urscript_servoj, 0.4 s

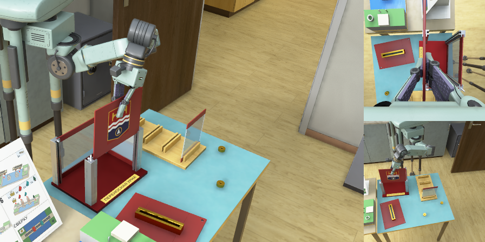R joints -1 114 68 73 60 97 27, 599 -421 1070, -14 -35 -93, -93 36 0, 3. Torso joints 550. Base. Camera 962 -1507 1795, -13 83 -54, 97 22 11
servoj([-0.0169, 1.9943, 1.1920, 1.2689, 1.0466, 1.6942, 0.4728])
rq_move(249)
set_torso([0.550])
set_base([0.000, 0.000, 0.0000])

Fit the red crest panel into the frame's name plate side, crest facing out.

servoj([-0.0254, 1.9723, 1.2134, 1.3187, 1.0650, 1.6688, 0.4584])
rq_move(255)
